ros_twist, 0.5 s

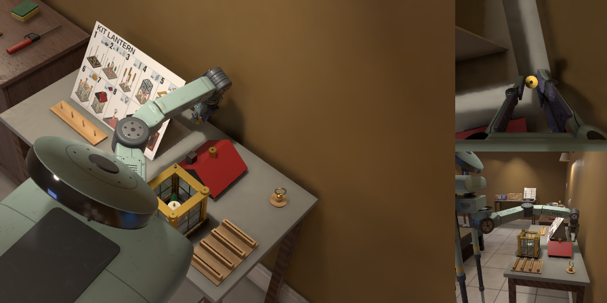R 889 256 59, 12 32 -94, 93 -36 -1, 23. Base. Camera -302 -489 1504, 58 30 -75, 54 -84 8

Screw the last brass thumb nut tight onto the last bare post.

twist: {linear: {x: -0.059, y: -0.120, z: 0.197}, angular: {x: 0.00, y: 0.00, z: -0.11}}
gripper: {position: 0.017}
cmd_vel: {linear: {x: 0.000, y: 0.000}, angular: {z: 0.000}}
